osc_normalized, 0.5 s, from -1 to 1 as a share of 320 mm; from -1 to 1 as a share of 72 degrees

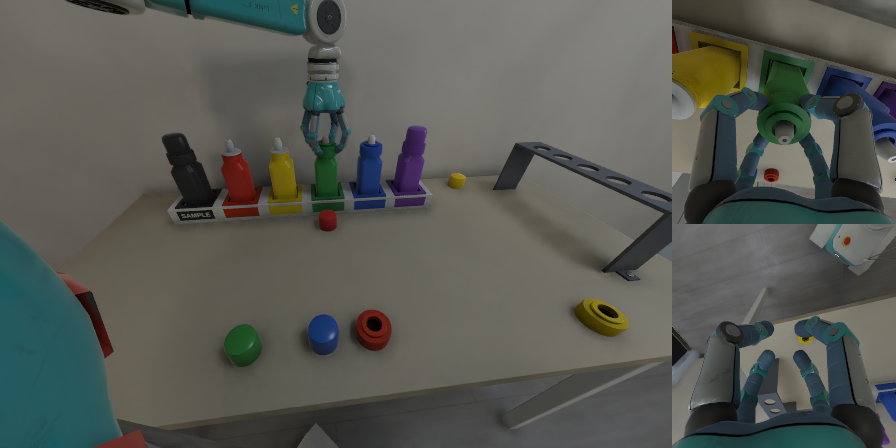R 441 -283 246, 2 0 -100, 27 96 0, 33, tips 0 -23 123, 23 0 123, 0 23 123, -23 0 123. L 533 386 160, 0 0 -100, 98 22 0, 44, tips 0 28 122, 29 0 122, 0 -29 122, -29 0 122. Base. Head 38 38. Camera 145 53 335, 62 48 -62, 61 -79 0

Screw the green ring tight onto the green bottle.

[0.000, 0.000, 0.000, 0.000, 0.000, 0.000, 0.48, 0.000, 0.000, 0.000, 0.000, 0.000, 0.000, 0.000, 0.000, 0.000, 0.000, 0.000, 0.000, 0.002, 0.001, -0.002, 0.001, 0.001, -0.786, 0.54, 0.000, 0.000, 0.000, 0.000, 0.000, 0.000, 0.000, 0.000, 0.000, 0.000, 0.000, 0.000, 0.000, 0.000, 0.000, 0.000, 0.000]
